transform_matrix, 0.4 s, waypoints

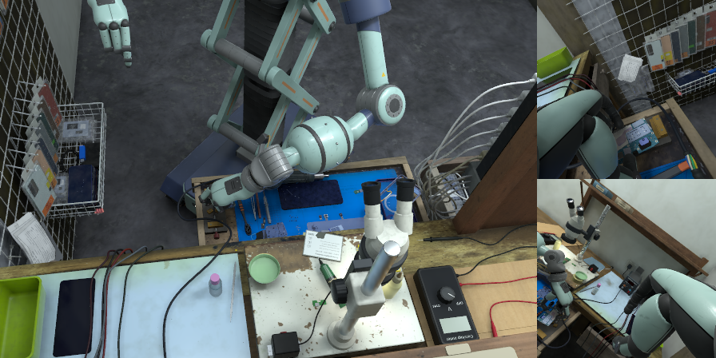R 524 -10 374, 17 25 -95, 54 79 31, 21, tips 14 22 124, 15 73 125, 6 43 74, -10 40 66. L 517 239 45, -10 -14 -98, -80 60 0, 25, tips 16 -20 106, 17 -75 107, 6 -45 64, -10 -42 58. Camera 1011 662 1103, -48 -29 -83, -59 80 6
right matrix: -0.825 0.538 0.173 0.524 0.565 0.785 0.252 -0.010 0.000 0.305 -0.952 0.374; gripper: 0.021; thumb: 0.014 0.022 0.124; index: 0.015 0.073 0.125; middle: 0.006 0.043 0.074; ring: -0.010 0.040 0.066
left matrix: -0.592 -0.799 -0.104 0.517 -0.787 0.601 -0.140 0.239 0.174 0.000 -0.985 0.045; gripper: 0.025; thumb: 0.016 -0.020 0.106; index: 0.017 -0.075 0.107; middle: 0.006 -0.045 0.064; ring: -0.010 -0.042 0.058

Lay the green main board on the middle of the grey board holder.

right matrix: -0.825 0.538 0.172 0.524 0.565 0.786 0.252 -0.010 0.000 0.305 -0.952 0.374; index: 0.015 0.072 0.125
left matrix: -0.735 -0.663 -0.144 0.529 -0.649 0.749 -0.136 0.214 0.198 -0.007 -0.980 0.037; gripper: 0.010; thumb: 0.016 -0.022 0.105; index: 0.017 -0.071 0.106; middle: 0.006 -0.044 0.065
